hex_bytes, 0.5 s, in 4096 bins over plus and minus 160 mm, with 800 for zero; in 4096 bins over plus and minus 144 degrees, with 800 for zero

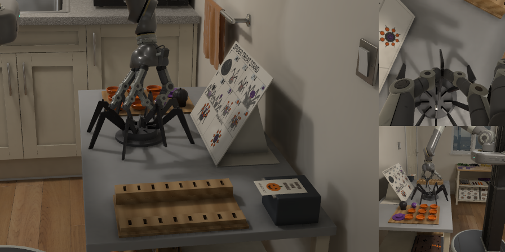R -83 630 1755, 16 92 -36, -85 -6 -52, 0, tips 0 -12 175, 30 110 168, 0 10 177, -30 122 159. Base. Camera 781, 1 37 93, 100 -3 0

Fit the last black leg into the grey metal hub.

7D479687B80B8007F6FFF800800800800800800800800800800800800800800800
